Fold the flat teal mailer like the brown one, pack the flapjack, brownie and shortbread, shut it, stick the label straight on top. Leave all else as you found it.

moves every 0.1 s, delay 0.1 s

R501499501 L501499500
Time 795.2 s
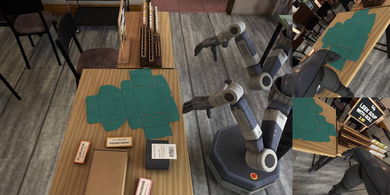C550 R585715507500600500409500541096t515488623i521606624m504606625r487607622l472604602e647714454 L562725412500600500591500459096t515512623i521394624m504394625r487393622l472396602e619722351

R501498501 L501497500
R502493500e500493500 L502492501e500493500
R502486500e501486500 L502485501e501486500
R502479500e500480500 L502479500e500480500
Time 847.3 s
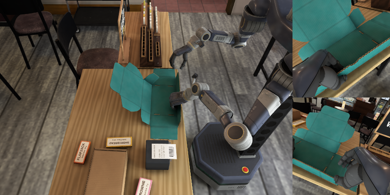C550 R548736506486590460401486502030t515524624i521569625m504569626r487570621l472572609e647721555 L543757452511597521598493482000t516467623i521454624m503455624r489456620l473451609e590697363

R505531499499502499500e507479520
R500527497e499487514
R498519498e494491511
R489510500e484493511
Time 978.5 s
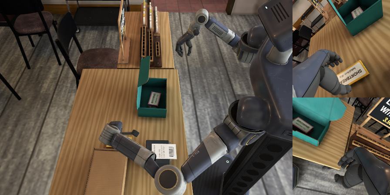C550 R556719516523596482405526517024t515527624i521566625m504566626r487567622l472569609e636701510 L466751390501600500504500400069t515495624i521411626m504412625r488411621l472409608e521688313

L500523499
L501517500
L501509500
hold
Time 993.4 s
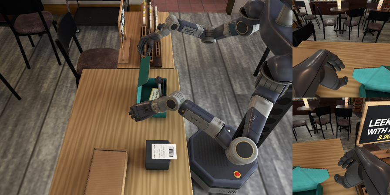C550 R493716514472581448412501547024t515527624i521566625m504566626r487567622l472569609e598711552 L489716411479581555593500536023t515472625i521434626m504434626r488433622l473431609e584688342

R501499500 L502499500
hold
hold
hold
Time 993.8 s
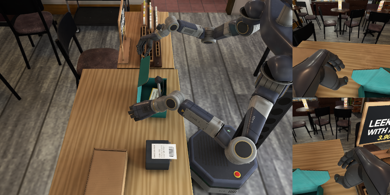C550 R493716514472581448412500548024t515527624i521566625m504566626r487567622l472569609e598711552 L489716411479581555593500537023t515472625i521434626m504434626r488433622l473431609e584688342

hold
R501500500
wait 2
R501499500
hold
R503499496 L501499504
R507499488 L501499512
R508500483 L502499518
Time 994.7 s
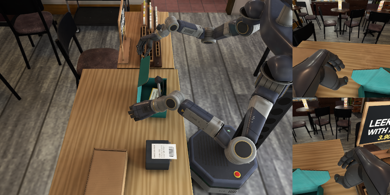C550 R493716513472581448412500548024t515527624i521566625m504566626r487567622l472569609e598711552 L489716412479581554593500537023t515472625i521434626m504434626r488433622l473431609e584688342

R505500482 L502499519e489499508
R502499481 L502500519e489499508
R500499480 L502500519e489501509
R499500485 L502500515e491500507
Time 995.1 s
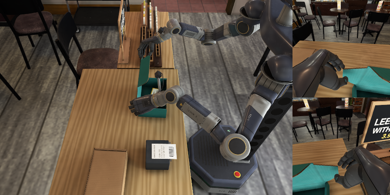C550 R495716504472581448412500548024t515527624i521566625m504566626r487567622l472569609e595712549 L489716421479581555593500536023t515472625i521434626m504434626r488433622l473431609e579689347

R500499493 L502499507
hold
hold
Rt500505500i500495500m500494500r500494500l500495500 Lt500494500i500506500m500506500r500505500l500505500
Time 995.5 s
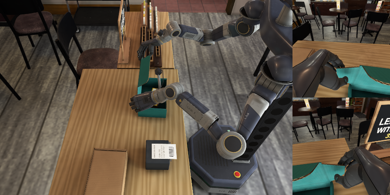C550 R495716501472581448412500548024t515527624i521566625m504567626r487567622l472569609e595712548 L489716424479581554593500537024t515472625i521434626m504434626r488433622l473431609e578688347

hold
Rt500505500i500495500m500494499r500494500l500495500 Lt500494500i500507500m500506500r500505500l500505500
Rt500504500i500495500m500498499r500494500l500495500 Lt500495500i500507500m500506500r500505500l500505500
Rt499504500i500495500r500494500l500495500 Lt500495500i500507500m500506500r500505500l500505500
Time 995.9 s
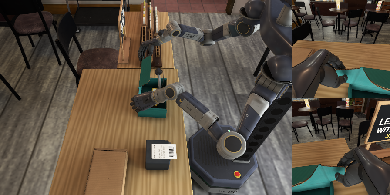C550 R495716501472581448412500548014t516532624i521561625m504561625r487560622l472563609e595712548 L489716424479581555593500536011t515466625i521441626m504440626r488439622l472437609e578688347

Rt499504500i500495500r500494500l500495500 Lt500495499i500507499m500501499r500505500l500505500
Rt500504500i500494500r500494500l500495500 Lt500498499m500502499r500501500l500505500
Rt500504500i500494500r500495499l500495500 Lt500493497i500504498m500504498r500501499l500508500
Rt500504500l500495500 Lt501487496i500505498m500506498r500502499
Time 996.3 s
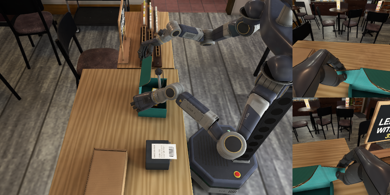C550 R495716501472581448412500548005t515537624i521554626m504561625r487554623l472557609e595712548 L489716424479581554593500536003t515463624i521448625m504442626r487442622l472444609e578688347

Rt500505500 Lt501488496
Rt500503499i500496499 Lt501488496
Rt501508497i500492497m500498500 Lt502487495i499506497m500506497
Rt502514494i499488495m500496499 Lt502485494i499507497r501502499
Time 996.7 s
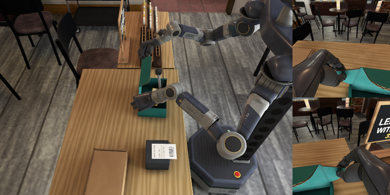C550 R495716501472581448412500548002t515540624i521553626m504561625r487551621l472553609e595712548 L490716424479581554593500536000t515461624i521449625m504443626r487443622l472449609e578688347

Rt502515494m500496498 Lr501503499
Rt502515494i498488495m500496498r500498500l500499500
Lr500502499
Rr500499500
Ri500487495
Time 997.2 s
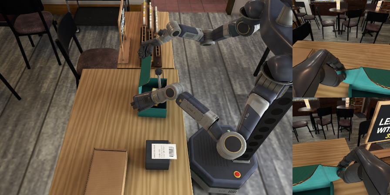C550 R495716501472581448412500548000t514541624i521552626m504560625r487550621l472552609e595712548 L490716424479581554593500536000t515461624i521449625m504444625r487443621l472449609e578688347

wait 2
R505500499500504500500 L506499500501496500500
R513500496498511501500 L514500502502489501500
R518501493497516502500e509514489 L519500505503484502500
R519501489497517503500e507514486 L521501508504483502500
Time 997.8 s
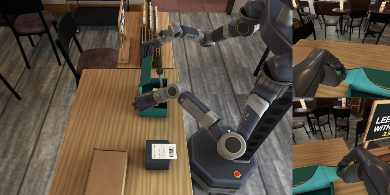C550 R497716501467580450416500555000t514541624i522552626m504560625r487550621l472552609e596714547 L492716424474580554590500543000t515461624i521449625m504443625r487443621l472449609e579691348

R518502486497517503500e505514483 L520501512505483503500
R517503483496517504500t506512496m501494498e503514481 L519502515505483503500
R516504480496516504500t508511497i498485494m501493498 L519503518505484503500
R515506478496515505500 L518504519505485505500t504488496i499511495
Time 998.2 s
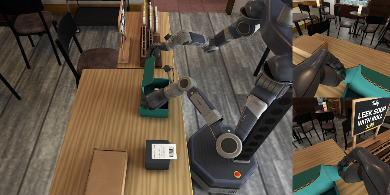C550 R503716498450576458434499575000t512544622i522554627m504561625r487549621l472552609e599721540 L499716426457576549575501566000t514459623i521447625m504445625r487443621l472449609e579699353

R514507476495514506500t507510496i498485494 L517506519505485506500e491516526
R513508476495514507500 L516507520505485506500t501488496i500512496m500500501
R515513480496511507500r499505502 L517511516505489506500m500501500
R518520486496505507500 L521519510505496506500t497489496i500514495
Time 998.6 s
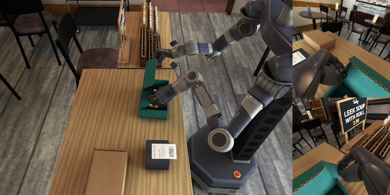C550 R510718490432566468457499590000t515545623i522557627m504559625r488545619l472552609e603727529 L506718433437567539554501584000t519459624i521441627m504447624r488445620l472449609e576708366

R519525491497500506500e545518486 L522524506505500506500e521516496
R517526494497498505500e550516482 L519524506504502505500e520512493
R514525495497498505500e554515471 L515523505504503504500e519510493
R510520492497498504500t500509497i497481493m500496499r500499500e533506490 L513523504503503502500t494491496i499517494m501503498e520511494
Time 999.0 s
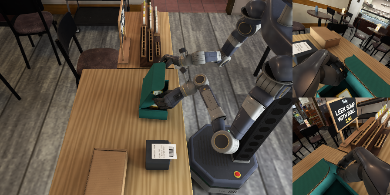C550 R517726489424557468461499592000t519544623i523557627m504559625r487551622l472552609e624735521 L513725433429557541551501586000t520459623i521440627m504447624r488445620l472449609e585714363

R509518491498498503500e504494526 L511520502502502502500e520512497
R509521494498498502500t497508497m500496498e495489538 L509518502502502502500i498518493e521511498
R508522497498498501500 L507516501502502503500t500489496i499511496m500500501r500499501e521511498
R507519498498499501500 L506512499502501503500t501496499i500505499m500498502e518508498
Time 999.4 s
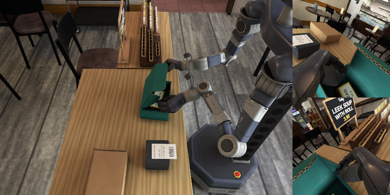C550 R520732488421551466460499592000t519543624i520556627m504557624r487549621l472552609e626732532 L517733434427552544552500585000t514456622i521448625m505449623r488445620l472449609e594719362

R506512497 L505506498t501502502i500502500m499500502r500502501l500498500e510504499
Rt500513495i500487495 L503502499t500502502m500501501r500504500
R501501500t501512495i500490496r500502500l501501500 Li499502499m500500501r500505500
Ri500490496 Lt501495498i500506498m500501499
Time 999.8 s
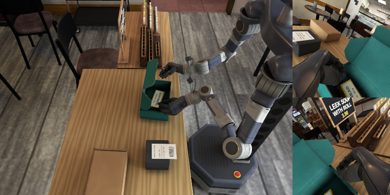C550 R522736488421550465460500592000t515545623i520552626m504556623r487549621l472552609e626731534 L518735433426550545553500585000t515459624i521448626m504449625r488447621l475449608e596720362

Lt502488495i499509497m500503498
Lt501496499i500505499m500501500
Lt501498500i500504499
Rt502507498i499491497m500501501 L501500500
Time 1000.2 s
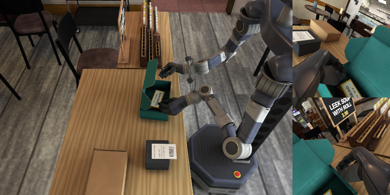C550 R522736488421550465460500591000t515546622i521553626m504556623r487551621l473553609e626731534 L518735433426550545553500585000t515457623i521448626m504449625r488449621l475448608e596720362

R501499499t501497501i500496499m500503502 L500500498t501497499e504502500
R500499498 L499501497i499503499e507503500
Rt500499500m500501501 Lt501496499e505502500
hold
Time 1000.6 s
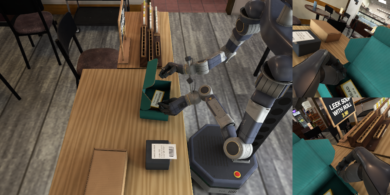C550 R522736488421550465460500591000t515542624i521552626m504558625r487551621l473553609e626731533 L518735433426550545553500585000t515458624i522449626m504449625r488449621l475449608e598721362

Rt500502499 L501500500
Lt500497499m500501500
hold
Li500503499
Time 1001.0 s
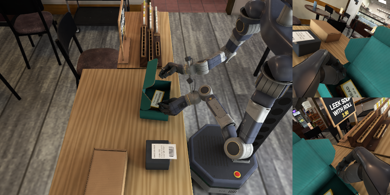C550 R521736487421550465459500591000t515542623i521551626m504558625r487551621l473553609e626731533 L518735433426550545553500585000t514458624i522448626m504449625r488449621l475448608e598721362

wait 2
L500500499
L499501498m500501499
hold
L500501499t501497499
Ll497498501
hold
R501499500500499500500t501503500i499496499
R504491504501498497500t501500500i500500499m500501500r500502500l499503500 L500495493499502499500t501500499i500500499m500498500r500497500l497496501
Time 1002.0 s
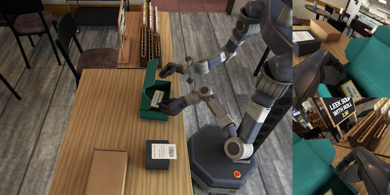C550 R522736487421550465459500591000t515542623i521551626m504558625r487551621l473553609e626731533 L518735433426550545553500585000t515458624i522448626m504450625r488449621l476449608e598721362

R509481510503497494500t501493501i500509501m500505500r500509501l498509501 L499488484497506497500t500507500i500489502m500491501r500491501l496493501
R512470516505494491500t500486501i500513500m500509500r501511500l499513500 L499479475496510494500t500514500i500487500m500488500r500486500l497486501
R514464519507492488500t500486500i500516500r500513500l501512500 L500472469494512492500t500514501i499487499m500486500r500491499l499486500e501462459
R505469519507489488500t500491500i500508499r500509500 L498471469493513492500r500491500e500455460
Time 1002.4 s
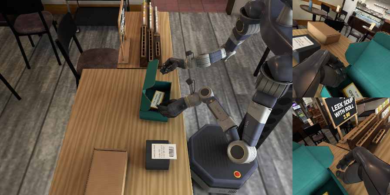C550 R525726493429560463453500588015t515532624i521561626m504564625r488561622l471563610e624729538 L518729425435558550561500579013t515467624i522438626m504440625r488438622l472438609e599710349

R491481518507487489500l501505500 L495473473492513492500l500495500e498452465
R481488517507486491500 L488479483492512491500e489455476
R476491516506485493500 L481486496492511492500r500499500e478461488
R477493507504488495500 L479491507494508495500e472473500
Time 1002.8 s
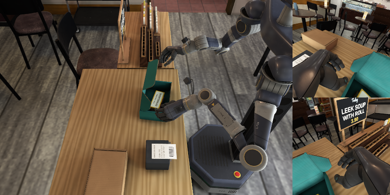C550 R521719500448574458436499577025t515526624i521567625m504567625r487568622l473570609e613720549 L514720415453571553575500566026t515473625i521433625m504433625r488432622l472431609e594690338

R480495496502493497500 L480494513497504497500
R482497486 L482496517499502499500
R482497481 L483497518
R485498482 L485498515
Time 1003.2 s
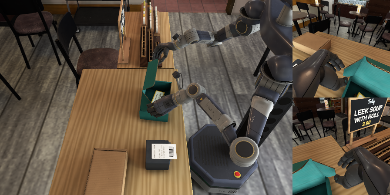C550 R513717498455578456429500571026t515526624i521567625m504567625r487568622l473570609e604716550 L506718420460575552579500561026t515474625i521433625m504433625r488432622l472431609e585687341

R488499485 L488498512e483497512
R493499491 L494498508
R499499497500500500500
R502499500 L501499501
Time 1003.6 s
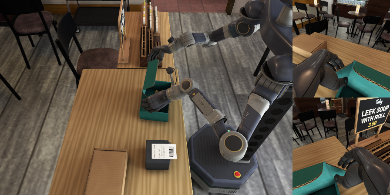C550 R507717492455578456430500571026t515526624i521567625m504567625r487568622l473570609e596714547 L500717426460575552579500561026t515474625i521433625m504433625r488432622l472431609e578686346

Rt500502500i500498500m500499500r500498500l500498500 Lt500497500i500501500m500501500r500502500l500502500
Rt500505500i500495500m500495500r500494500l500495500 L501500500t500494500i500504500m500505500r500505500l500506500
Rt500505500 Lt500494500r500505500
Rt500504500i500495500m500495500r500494500l500495500 Lt500494500i500504500m500505500r500505500l500506500
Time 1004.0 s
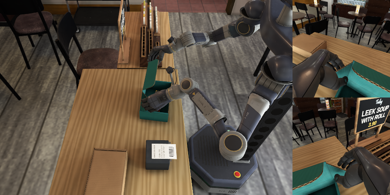C550 R507716492455578456430500571019t515529624i521564625m504564625r487564622l473567609e596714547 L500717426459575552579500561019t515470625i521435625m504436625r488435622l472435609e578686346

Rt500504500i500495500m500495500r500494500l500495500 Lt500495500i500504500m500505500r500505500l500506500
Rt500504500i500495500m500495500r500494500l500494500 Lt500495500i500504500m500505500r500505500l500506500
Rt500504500i500495500m500495500r500494500l500494500 Lt500495500i500505500m500505500r500506500l500506500
Rt500504500i500495500m500495500r500494500l500494500 Lt500495500i500505500m500503500r500506500l500506500
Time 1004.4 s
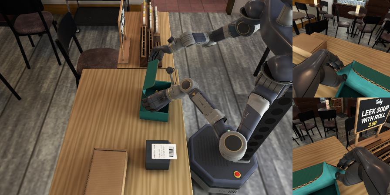C550 R507717492455578456430500571008t515534624i521558626m504558625r487556622l472560610e596714547 L500717425459575552579500561008t515463625i521440625m504441625r488442622l472442609e578686346

Rt500504500i500494500m500495500l500494500 Lt500495500i500505500m500499500r500506500
Rt499500500i500495500m500495500r500499499 Lt500497499i500501500m500501500l501501500
Rt501511496i499495497m500498498r501496498l500496500 Lt501485494i500507497m500505498
Rt503527488i499488493m500495496r501495498 Lt504470485i499515493m501509496r501504498
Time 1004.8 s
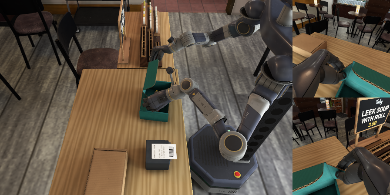C550 R507716492455578456429500571002t515535625i521552626m504553626r487553622l472554610e596714547 L500717425459575552579500561002t515460625i521443626m504442625r487447622l472447609e578686346

Rt505539478i498482489m500492494r501494498 Lt506461476i499522489m501511494r501505497
Rt505538478m500491495r501494497 Lr501506497
Ri497481490m501491495r501494497l500499500 Ll499501500
Rt505537479 Lt505463477
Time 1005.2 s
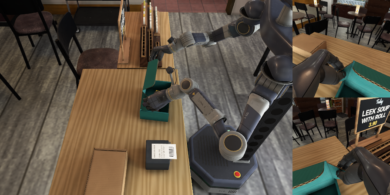C550 R507717491456578456429500571000t515539623i522550624m504552624r487552622l472551610e596714547 L500717426459575552579500561000t516457624i520444625m505445624r488448621l473446610e578686346

hold
hold
R503500498499505501500 L503500500501497500500
R507500493498511502500 L506500501502492501500
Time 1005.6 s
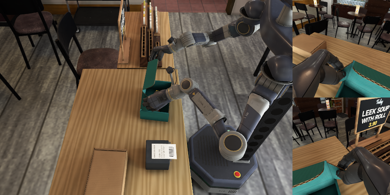C550 R507717491454577457431500573000t516539623i522551624m505552624r488552621l472551610e595714546 L501717426458575552578500562000t516457623i519444625m505445624r488448621l472447610e578687346

R509501489497514503500 L508501502503490502500
R509501487496514504500e493506484 L508501503504490503500
R509502487496513505500e493505484 L508501505504491503500
R508503487497513506500i497478488r501496498e493506482 L509502508503491503500
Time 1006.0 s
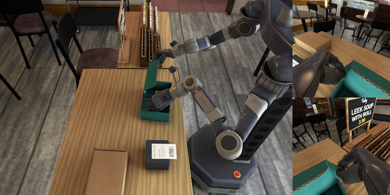C550 R510717487441572465448500586000t516540623i522552625m505552624r488550621l472551610e593717539 L503717426448570548568500574000t516456623i519444625m505445624r488449621l472447610e577693350

R508503486497513506500e493506481 L510503510503491503500
R508503485496513506500r500498499e493505480 L510503511504492504500
R506503488497508504500 L508503509503495503500t504464478i500524489m500511495
R503501492499502502500
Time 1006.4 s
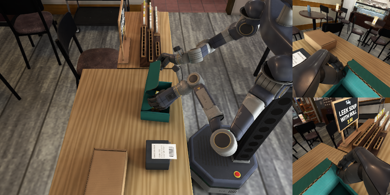C550 R513718484429566474466500594000t517540623i521554625m505552624r488549620l472551610e591720532 L505718428437566542557501582000t516456623i520442625m504445624r488450621l472447610e575698356

Ri498475487
L502500507
Rr500500501
R506504493499498502500t503535480m500491496r500499500 L508504504502503501500t502465478i498525488r500503499
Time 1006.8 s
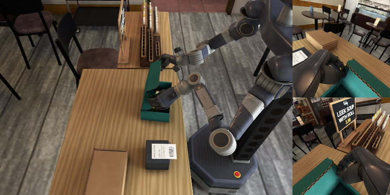C550 R513718483429566475467499594000t517541623i520554625m505552624r488549620l472551610e590720532 L506718428437566541556501583000t517456623i522442626m503445624r488450621l472447610e575698356

R513509489498498504500 L515509502504503503500e514507491
R518513488497498505500r501497499 L520513501505503504500e518509489
R518516490497497505500 L520517501505503504500e524516492
R516518492498496505500 L518519501504503503500e530523494
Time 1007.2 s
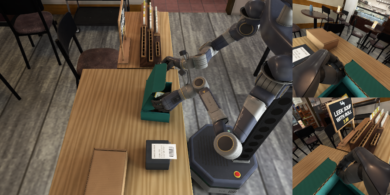C550 R519722482423559474468499595000t516540623i520554625m505553625r488548620l472551610e599725532 L512722427433558545557502582000t516456623i520442625m503444625r487448622l472447610e583703353

R515520494498496504500 L517521500504504502500t502465479m502512494r501506497e534523495
R514522495497495504500 L515523499504505502500e537520494
R513523497497495503500 L514524497504505502500e538516493
R509518498498496501500 L510519497503504500500m499514493r501502499e527508494
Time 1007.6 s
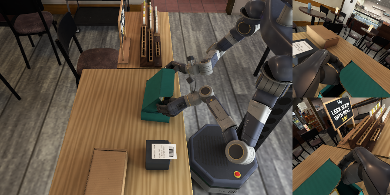C550 R525729481419551470464499593000t517540623i520554625m505553625r489547620l472551610e611728535 L518729426430551550559502581000t517457623i520442625m506443626r487451621l472447610e598712351

R504510498
hold
R501504499t501536479i498474486
hold
Lt500467482i500522490m502511494
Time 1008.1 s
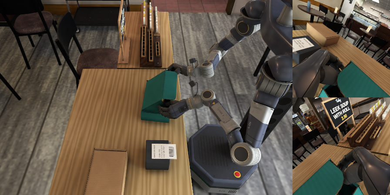C550 R526731481419550469464499593000t518539623i522554625m505552625r489546620l472551610e612728536 L519731426430550550559502581000t517457623i519442625m502445625r488450621l472447610e600713352

Lt499484494i500510497m501505498r500501500
Lt500501500i501500500m500499500r500499500
Lt500501500i501498500m500498500r500498500l500498500
Rt500536480i497475487 Lt499502499i500497499m500496500r500497500l500496500
Lt499502499i499496499m500495500r500496500l500495500
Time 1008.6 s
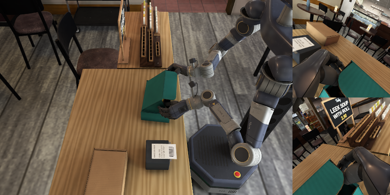C550 R526731481419550470464499593000t518539623i522554625m505552625r489546620l472551610e612728536 L519732426431551552560500580005t518461624i520440625m502443625r488448621l472445609e600713351

Lt498510500i500491500m500490500r500489500l500486500
Lt497515500m501490500l500487500
Lt497515500i501496500r500490500l500490500
Lt498506500m502497500r500492501
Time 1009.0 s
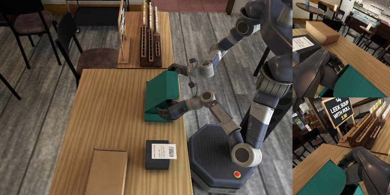C550 R526731480420551469463499593000t517540623i521553625m505552624r489547620l472551610e612728536 L519732426432552552561500579028t515475624i520431625m503432625r488437621l472431610e601712350

Rt499535480r500498499 L501500501t500500501i501500500
Lm501500501
hold
Lt500499500
L502501500e508505503
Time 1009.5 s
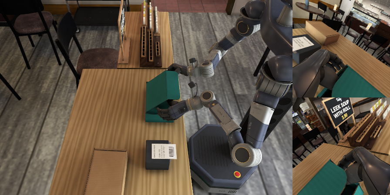C550 R526731480420551468463500593000t517539623i521553625m505552624r488547620l472551610e612728536 L519732426432552552561500579029t515475625i521432625m504431626r488432622l472429610e601712350

L503502500e512508504
L503502500e510508504
L502502500e506505502
Rt498535480r500497498 L502502500
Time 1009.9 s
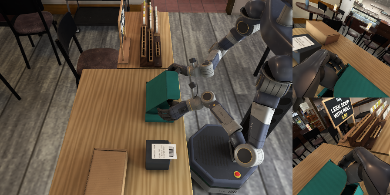C550 R526731480420551468463500593000t517539623i521553625m505552624r488547620l472551610e612728536 L520733426432552552561500579029t515475625i521432625m504431626r488432622l472429610e605715352

L507502500
L514501499
L518501498
L518501497
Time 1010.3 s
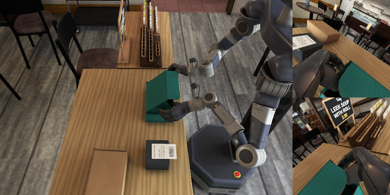C550 R526731480420551468463500593000t517539623i521553625m505552624r488547619l472551610e612728536 L523734425432552552561500579029t515475625i521432625m504431626r488432622l472429610e607715351

L514500491
L509499482t500501500i500499501m500499500r500498500l500498500
L506497476499502499500t500510500i500490501m500490500r500489500l500490500e517480479
L505493472497503498500t500517499i500484500m500483499r500484500l500484500e517473475
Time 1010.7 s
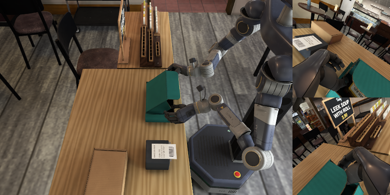C550 R526731480420551468463500593000t517539623i521553625m505552624r488547619l472551610e612728536 L529734421432552552561500579031t515477625i521431625m504431626r488431622l472429610e611711346

L503489478494506495500t501515499m500486500r500487500
L500487490491510493500t500508500m500493500r500493500l500493499
L498486498489512492500t500501500
L498485499489512492500t500498500
